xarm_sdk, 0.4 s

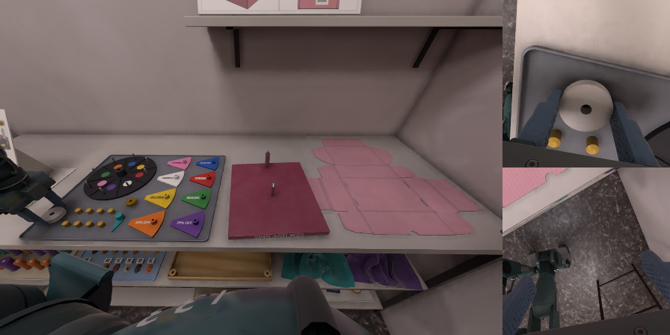R 353 -398 1052, 0 0 -100, 0 -100 0, 110. L 232 671 879, 1 -1 -100, 97 26 0, 51. Base. Head 16 40. Camera 111 23 1299, 74 21 -64, 27 -96 0
right.set_servo_cartesian([352.5, -397.8, 1051.9, 180.0, 0.0, 0.0])
right.set_gripper_position(850)
left.set_servo_cartesian([231.7, 670.7, 878.5, 179.9, 0.7, 105.2])
left.set_gripper_position(392)
base.move(0.0, 0.0, 0.0)
head.move(15.8, 40.0)

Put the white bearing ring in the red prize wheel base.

right.set_servo_cartesian([352.6, -398.0, 1051.6, 180.0, 0.0, 0.0])
left.set_servo_cartesian([252.5, 619.2, 922.8, 180.2, 0.7, 103.3])
left.set_gripper_position(318)
base.move(-0.1, 0.1, 0.0)
